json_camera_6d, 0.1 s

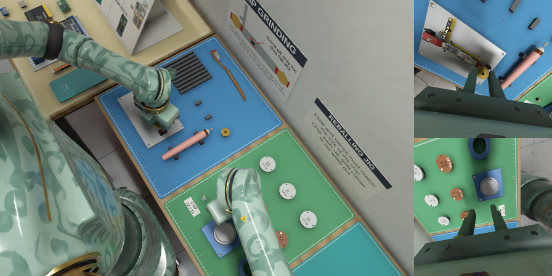R 54 170 874, -2 37 93, -84 50 -22, 34. L -130 -40 1018, -4 37 93, 80 57 -20, 25. Base. Camera 990, 3 -37 -93
{"right": {"position": [0.054, 0.170, 0.874], "rotation": [0.543, 0.785, -0.296, -0.839, 0.498, -0.218], "gripper": 0.034}, "left": {"position": [-0.130, -0.040, 1.018], "rotation": [0.604, -0.730, 0.319, 0.796, 0.573, -0.195], "gripper": 0.025}, "base": [0.000, 0.000, 0.000]}

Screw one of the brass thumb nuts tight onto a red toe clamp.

{"right": {"position": [0.055, 0.170, 0.874], "rotation": [0.543, 0.785, -0.296, -0.839, 0.498, -0.219], "gripper": 0.034}, "left": {"position": [-0.129, -0.039, 1.020], "rotation": [0.603, -0.731, 0.318, 0.797, 0.572, -0.195], "gripper": 0.000}, "base": [0.000, 0.000, 0.000]}
